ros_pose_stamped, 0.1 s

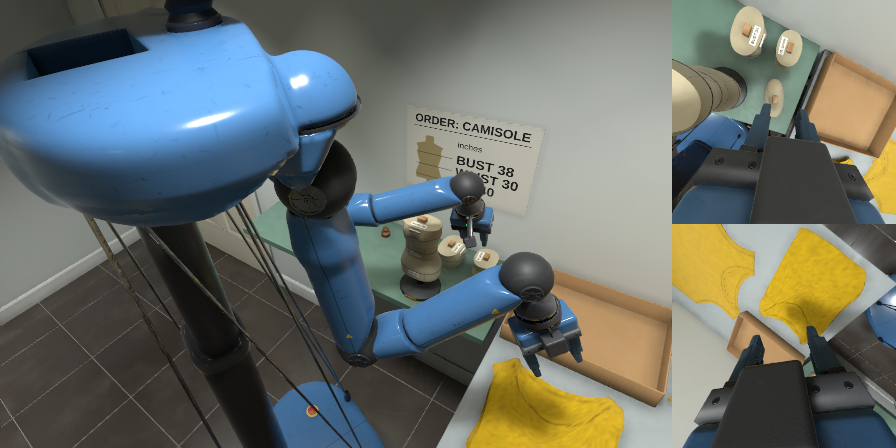R 375 -464 1107, 29 -24 -93, -84 40 -36, 62. L 568 -107 1051, 36 9 -93, 52 -85 12, 37. Base. Camera -121 -649 1778, 36 70 -61, 84 -53 -10
right_pose: {position: {x: 0.3753, y: -0.4637, z: 1.1074}, orientation: {x: -0.517, y: 0.834, z: -0.181, w: 0.059}}
right_gripper: {position: 0.0624}
left_pose: {position: {x: 0.5684, y: -0.1068, z: 1.0512}, orientation: {x: 0.941, y: 0.278, z: 0.191, w: 0.006}}
left_gripper: {position: 0.0373}
base: {forward: 0.0000, left: 0.0000, turn_left: 0.000}

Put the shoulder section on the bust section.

right_pose: {position: {x: 0.3754, y: -0.4640, z: 1.1072}, orientation: {x: -0.517, y: 0.834, z: -0.181, w: 0.060}}
left_pose: {position: {x: 0.5719, y: -0.1124, z: 1.0012}, orientation: {x: 0.930, y: 0.303, z: 0.203, w: -0.042}}
base: {forward: 0.0000, left: 0.0002, turn_left: 0.000}
